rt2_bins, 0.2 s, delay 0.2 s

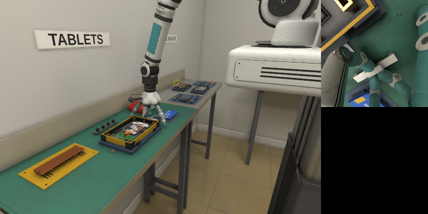R 553 -122 7, 0 0 -100, 0 -100 0, 11, tips 0 -14 133, 97 -31 141, 8 11 132, -8 11 132, -97 -32 141. Base. Camera 105 640 401, 43 -83 -35, -89 -46 1

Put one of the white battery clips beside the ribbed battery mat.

0 128 128 128 128 128 128 235 128 126 128 128 128 128 128 130 128 128 130 129 128 128 128 128 128 128
